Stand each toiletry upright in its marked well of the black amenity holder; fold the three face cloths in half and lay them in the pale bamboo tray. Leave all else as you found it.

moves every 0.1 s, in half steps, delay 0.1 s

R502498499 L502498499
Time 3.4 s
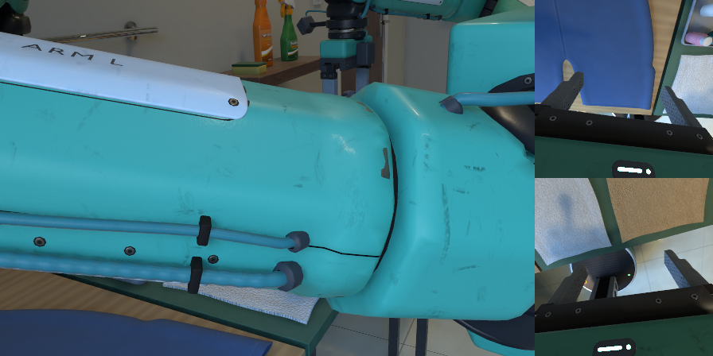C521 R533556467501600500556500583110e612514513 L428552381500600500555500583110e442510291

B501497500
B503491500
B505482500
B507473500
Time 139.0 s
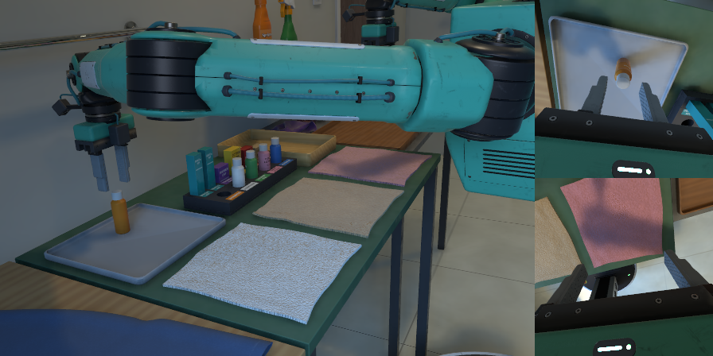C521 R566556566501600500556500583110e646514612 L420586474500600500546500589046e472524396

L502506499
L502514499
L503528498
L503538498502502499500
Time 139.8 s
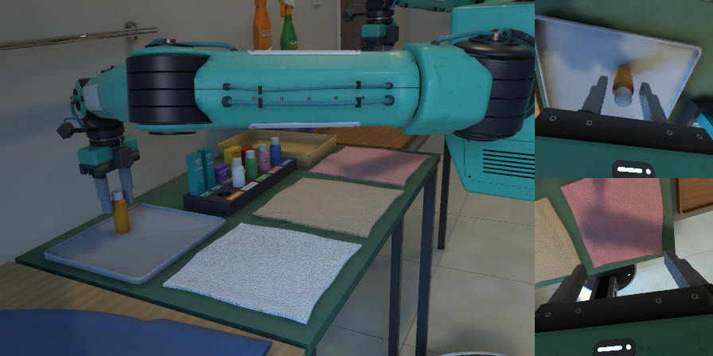C521 R566556566501600500556500583110e646514612 L421598474500600501547499588046e471529397

L502508499
hold
hold
hold
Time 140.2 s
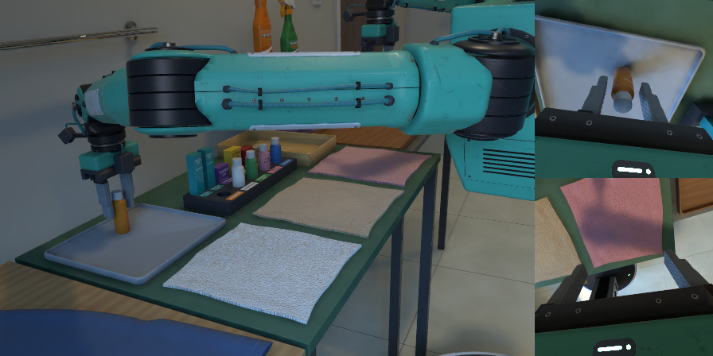C521 R566556566501600500556500583110e646514612 L421600474500600501547499588046e471530397

L502498499500500500496
hold
L502498499500500500496
hold
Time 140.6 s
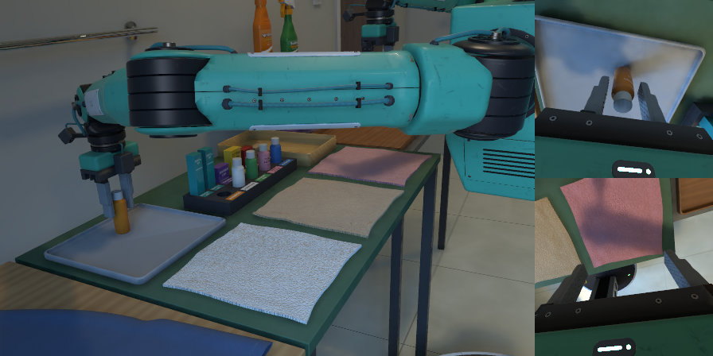C521 R566556566501600500556500583110e646514612 L421600474500600501547499588038e471530397

L502498499500500500496
hold
L502498499500500500496
hold
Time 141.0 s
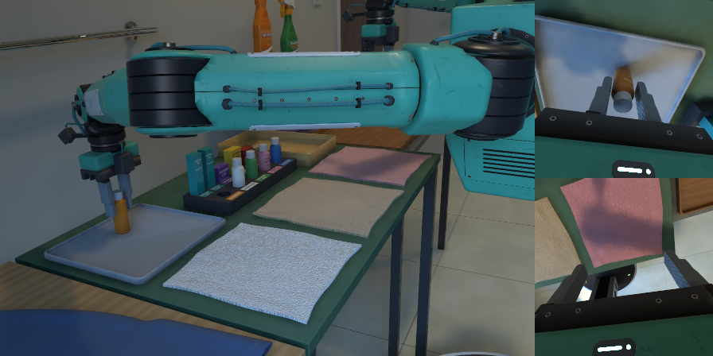C521 R566556566501600500556500583110e646514612 L421600474500600501547499588030e471530397

L502498499500500500496
hold
L502498499500500500496
hold
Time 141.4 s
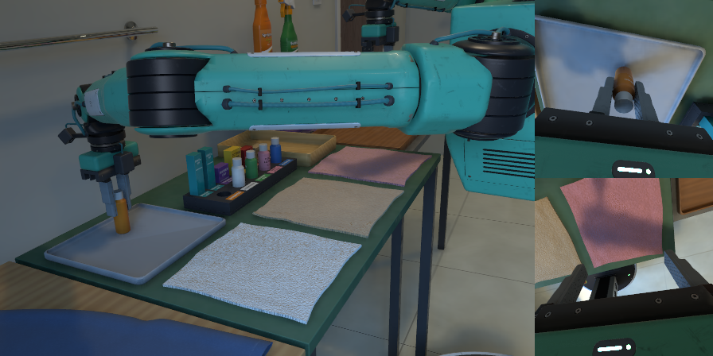C521 R566556566501600500556500583110e646514612 L421600474501600501547499588028e471530397

hold
hold
L502488499
L502478499
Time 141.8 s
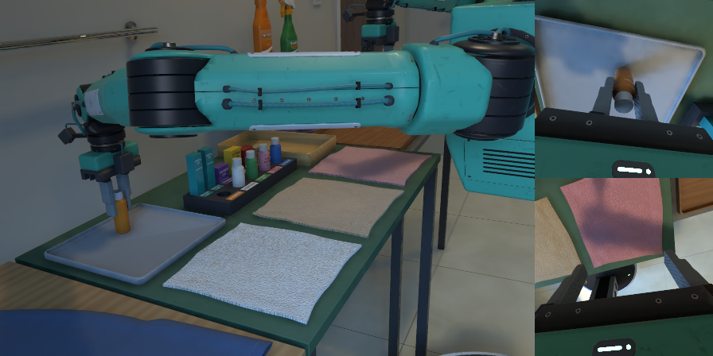C521 R566556566501600500556500583110e646514612 L421600474501600501547499588028e471530397

L502460499
L502442499
L502428499
L503422501e505464504
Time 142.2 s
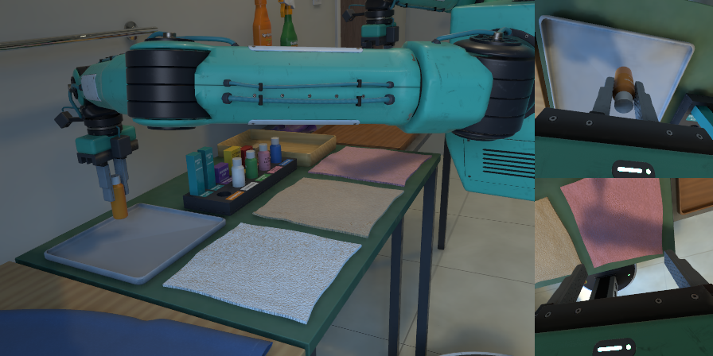C521 R566556566501600500556500583110e646514612 L421590474501600501547499588028e472527396

L503416501498500501500
L506418501
L520430508
L539444520
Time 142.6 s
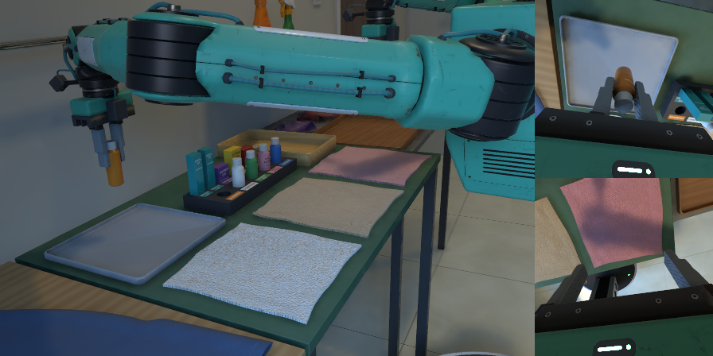C521 R566556566501600500556500583110e646514612 L421573474500600500547500588028e473520396

L556466530
L567488537e500490512
L571498539e500492512
L571498539e500494514
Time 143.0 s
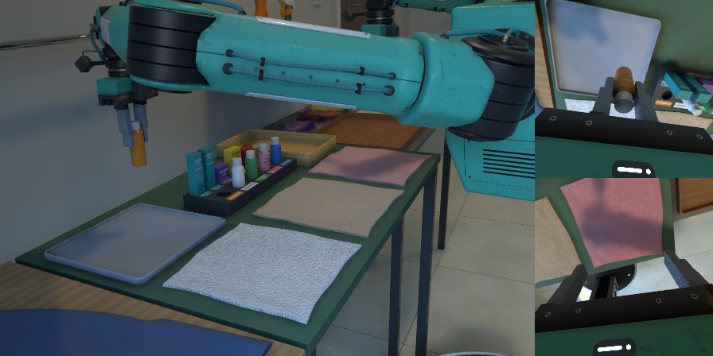C521 R566556566501600500556500583110e646514612 L434567482500600500547500588028e473516397

L571498539500500500500e500492519
L570498538
L572498537
L573498538
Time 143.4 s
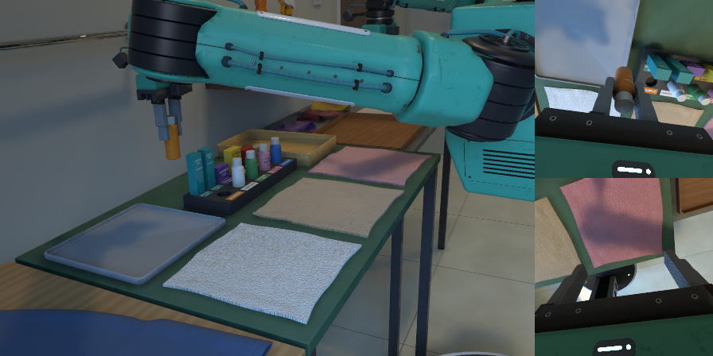C521 R566556566501600500556500583110e646514612 L449567491500600500546500589028e473514400

L571500539
L568502539e500492533
L562518533e500494533
L551538526
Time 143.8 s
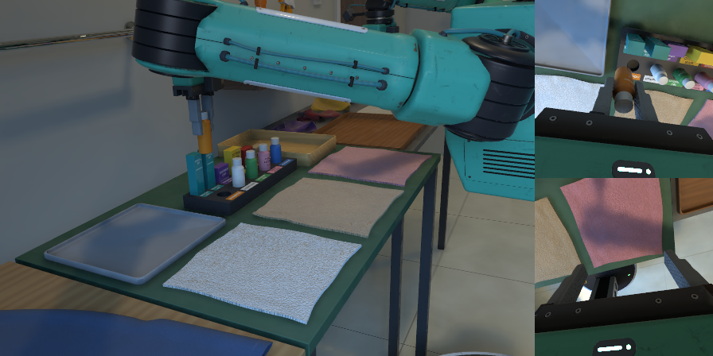C521 R566556566501600500556500583110e646514611 L464568500500600500547500589028e473513407

L530560514
L512570504
L502570499
L501560497
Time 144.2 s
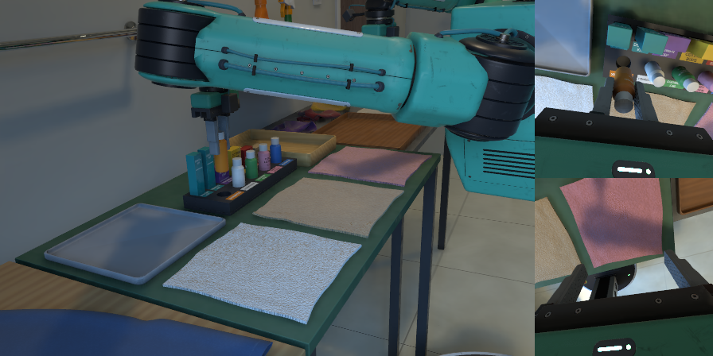C521 R566556566501600500556500583110e646514612 L469582503500600499547500589028e472517411

L501542497
L501522497
L502508499
L502500499
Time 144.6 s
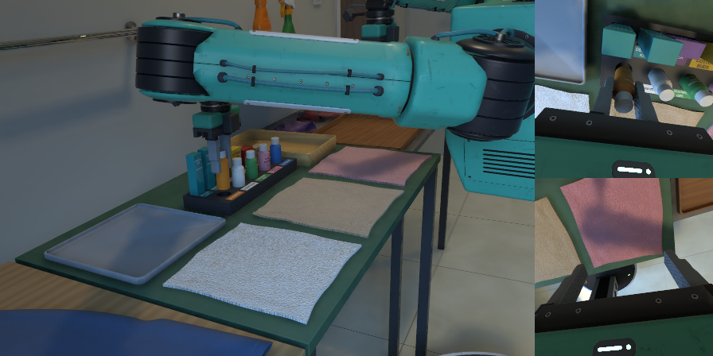C521 R566556566501600500556500583110e646514612 L469590503500600500547500589028e471522411

hold
hold
L501502497e501496504
L498506497
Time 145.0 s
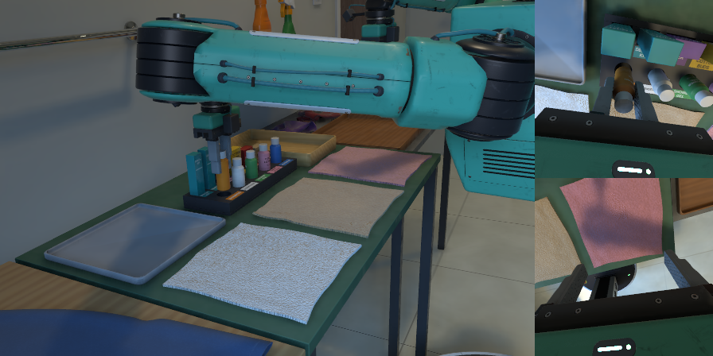C521 R566556566501600500556500583110e646514612 L469590503500600500547500589028e471522411

L499508498
L501508497
L502510499
L502512499
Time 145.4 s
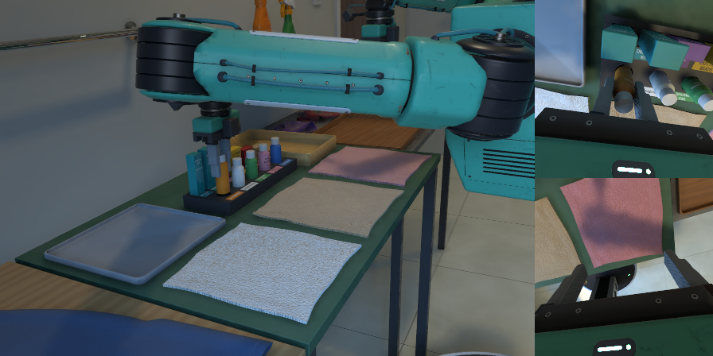C521 R566556566501600500556500583110e646514612 L469592502500600500547500589028e471522411

L501514497
L501514497
L501516497
L502516499
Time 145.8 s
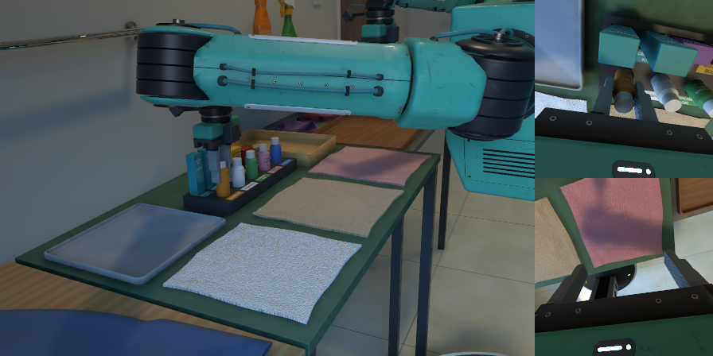C521 R566556566501600500556500583110e646514612 L469596502500600500547500589028e471524411

L502512499
L502508499
L502504499
L502502499
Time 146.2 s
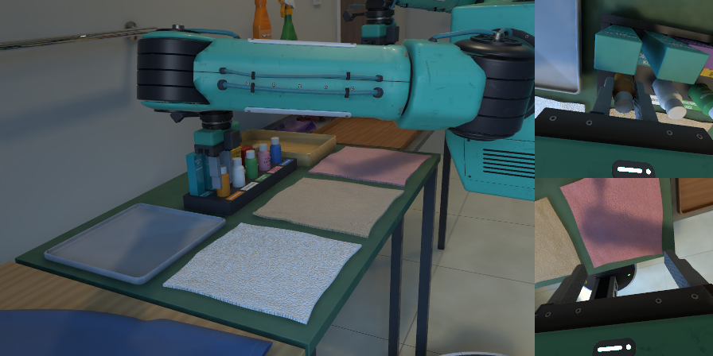C521 R566556566501600500556500583110e646514612 L469599502500600500546500589028e471526412

hold
hold
hold
hold
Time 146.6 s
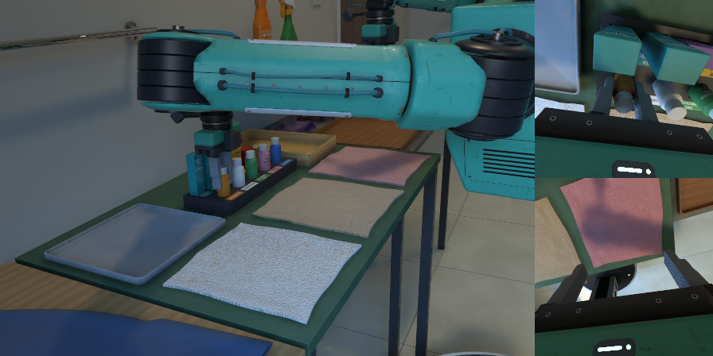C521 R566556566501600500556500583110e646514612 L469599502500600500547500589028e471526412

L501500497
hold
hold
L501500497500498500515
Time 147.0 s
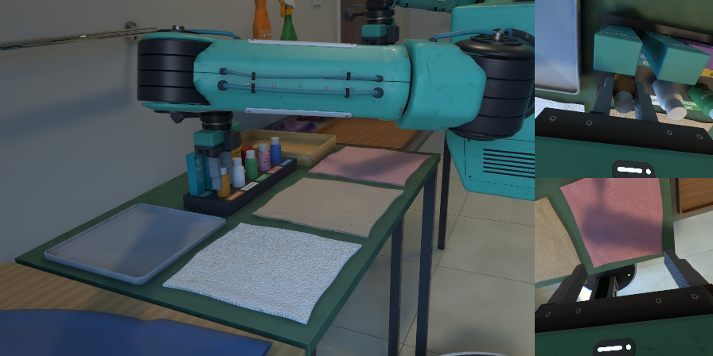C521 R566556566501600500556500583110e646514612 L469599502500600500547500589028e471526412

hold
hold
hold
hold
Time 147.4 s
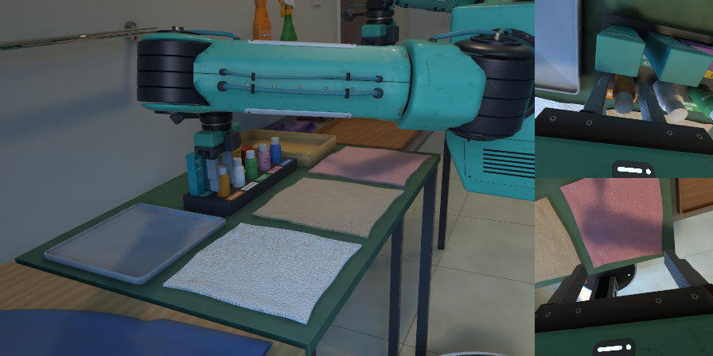C521 R566556566501600500556500583110e646514612 L469599502500600500546500589043e471526411

hold
R500502488500500500460 L500492500
R497506478500500500460 L500484500
R493514459500498500460 L501468497500502500500
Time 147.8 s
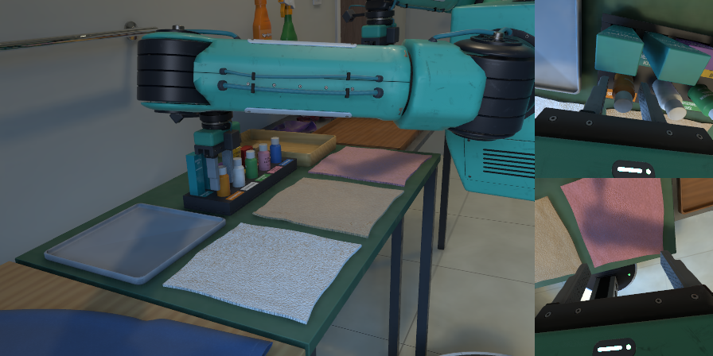C521 R566556565501600500556500583089e645514612 L469598502500600500546500589043e471526411

R489520443500498500478 L501456497
R487524429 L502444499e504468499
R486528421500498500500 L504440499
R486530416e421484489 L518444502
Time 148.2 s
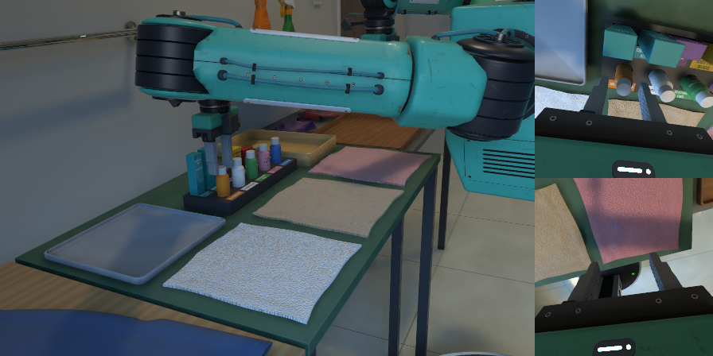C521 R563561552501600500555500583070e636513611 L469588502500600500547500589043e471521411

R484530417500498500500e418482484 L533456507
R484528417 L547472513500502500500
R484530417498498501500 L558488515
R484530417 L560496515
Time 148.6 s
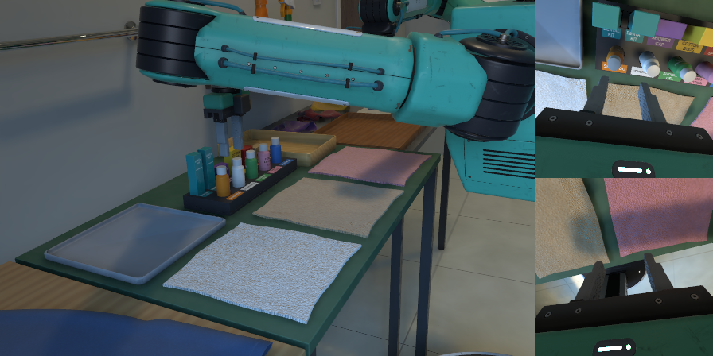C521 R559568534501600500554499584056e618509608 L477581505500600500547500588043e472516412

R486530416498498501500 L561498517
R484530417500496500500e406494459 L561500517
R484530417 L561504517500502500500
R484528417 L559512514
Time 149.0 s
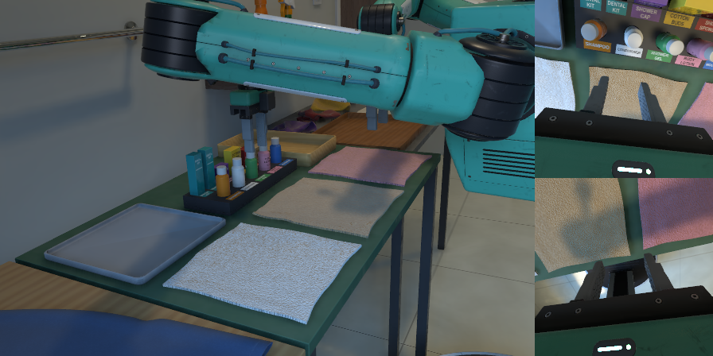C521 R555575516501600500552499585056e597508600 L490581509500600500547501588043e473515418

R485530419498498501500 L555522512
R485536422 L547534510e501510528
R486544428499498503500 L539546508e501516528
R490558437 L527554504502502499500
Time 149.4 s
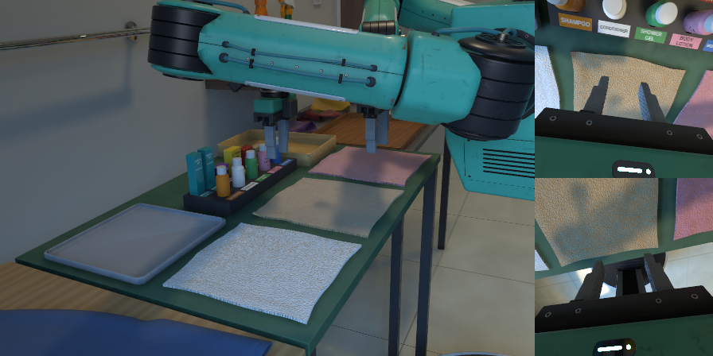C521 R552583498501600500551499586056e577510587 L501587512500600500548501588043e473516425

R490566449500498500500e444536455 L519556500
R494568466e459536467 L514552500
R498562482498498501500 L512546500
R500546493 L509530499
